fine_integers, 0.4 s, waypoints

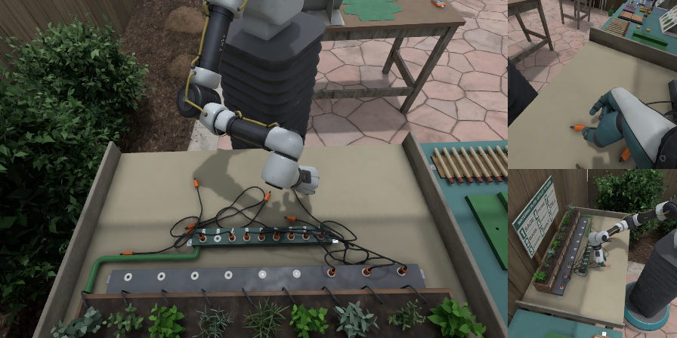R 354 -345 68, -40 17 -90, 71 68 -18, 15, tips 15 25 125, 15 69 125, 6 43 74, -10 40 66, -21 39 59. Base. Camera 553 -738 758, -39 41 -83, 76 64 -4
35432,-34501,6825,-10961,-24533,89,1548,1519,2549,12451,1544,6856,12527,604,4339,7434,-987,4009,6607,-2098,3904,5934,0,0,0

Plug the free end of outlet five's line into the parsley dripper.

34207,-33874,5318,-6851,-26031,-1303,1505,1505,2561,12451,1523,6830,12532,598,4352,7459,-992,4011,6582,-2113,3910,5916,-8,-8,3
